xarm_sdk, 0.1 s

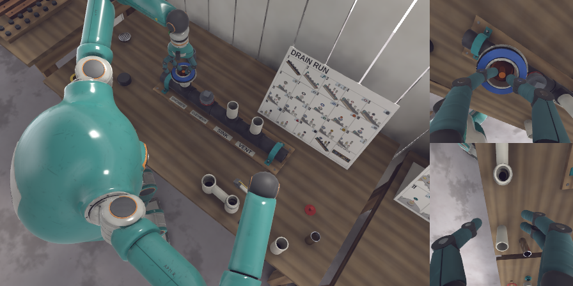R 442 -286 166, 1 0 -100, 86 51 1, 67, tips 0 -43 145, 12 42 146, -12 41 146. L 385 304 175, -2 1 -100, 87 -49 -2, 37, tips 0 17 145, 12 -14 147, -12 -60 147. Base. Camera 250 -474 1101, 15 43 -89, 95 -32 1
right.set_servo_cartesian([441.7, -285.7, 166.0, 179.7, 0.1, 120.9])
right.set_gripper_position(453)
right.move_thumb(0.0, -42.9, 145.2)
right.move_index(11.5, 41.6, 146.3)
right.move_middle(-11.5, 41.1, 146.0)
left.set_servo_cartesian([385.2, 304.4, 175.0, -178.8, -0.2, 60.7])
left.set_gripper_position(249)
left.move_thumb(0.0, 17.0, 145.3)
left.move_index(11.5, -13.8, 147.3)
left.move_middle(-11.5, -60.3, 146.9)
base.move(0.0, 0.0, 0.0)

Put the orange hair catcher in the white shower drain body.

right.set_servo_cartesian([441.8, -285.8, 166.0, 179.7, 0.1, 120.9])
right.set_gripper_position(456)
right.move_thumb(0.0, -42.9, 145.3)
right.move_index(11.5, 42.4, 146.3)
right.move_middle(-11.5, 41.4, 146.0)
left.set_servo_cartesian([385.2, 304.4, 188.0, -178.8, -0.2, 60.7])
left.set_gripper_position(256)
left.move_thumb(0.0, 17.3, 145.5)
left.move_index(11.5, -13.6, 147.3)
left.move_middle(-11.5, -60.4, 146.8)
base.move(-0.2, 0.0, 0.0)
